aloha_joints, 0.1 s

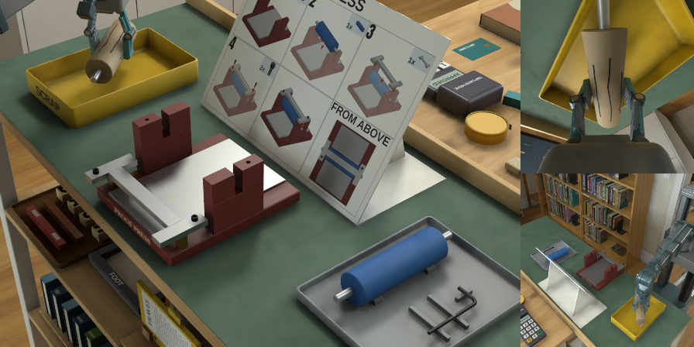R joints -13 101 121 121 0 -101 -29, 722 152 76, 0 0 -100, -67 74 0, 48. Torso joints 541. Base. Camera 70 -1090 832, 50 62 -60, 78 -62 0
[-0.222, 1.760, 0.121, 0.121, 0.004, -1.762, -0.511, 0.50, 0.541, 0.000, 0.000, 0.000]

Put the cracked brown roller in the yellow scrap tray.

[-0.221, 1.760, 0.121, 0.121, 0.005, -1.761, -0.303, 0.40, 0.542, 0.000, 0.000, 0.000]
